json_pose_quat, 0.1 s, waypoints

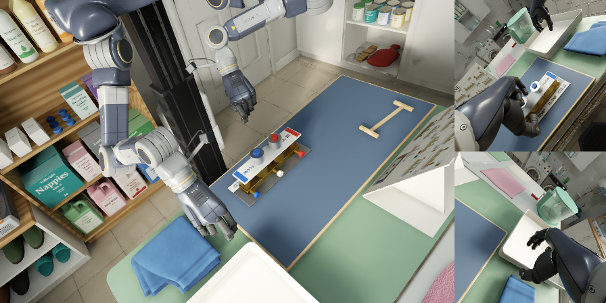R 542 -282 189, 0 0 -100, 100 0 0, 52, tips 15 13 124, 24 81 126, 7 81 126, -10 40 66, -21 39 59. L 323 -5 210, 0 -1 -100, -94 34 0, 29, tips 16 -16 107, 16 -77 108, 7 -43 74, -10 -40 66, -22 -40 59. Base. Camera 894 -388 780, -62 33 -71, 64 74 -22
{"right": {"position": [0.542, -0.282, 0.189], "rotation": [0.001, 0.707, 0.707, 0.000], "gripper": 0.052, "thumb": [0.015, 0.013, 0.124], "index": [0.024, 0.081, 0.126], "middle": [0.007, 0.081, 0.126], "ring": [-0.010, 0.040, 0.066], "little": [-0.021, 0.039, 0.059]}, "left": {"position": [0.323, -0.005, 0.210], "rotation": [0.001, 0.575, -0.818, 0.004], "gripper": 0.029, "thumb": [0.016, -0.016, 0.107], "index": [0.016, -0.077, 0.108], "middle": [0.007, -0.043, 0.074], "ring": [-0.010, -0.040, 0.066], "little": [-0.022, -0.040, 0.059]}, "base": [0.000, 0.000, 0.000]}

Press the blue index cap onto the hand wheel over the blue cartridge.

{"right": {"position": [0.543, -0.282, 0.189], "little": [-0.022, 0.039, 0.060]}, "left": {"position": [0.305, 0.001, 0.210], "rotation": [0.000, 0.593, -0.805, -0.001], "index": [0.016, -0.078, 0.108], "middle": [0.007, -0.043, 0.072]}, "base": [0.001, 0.000, 0.001]}
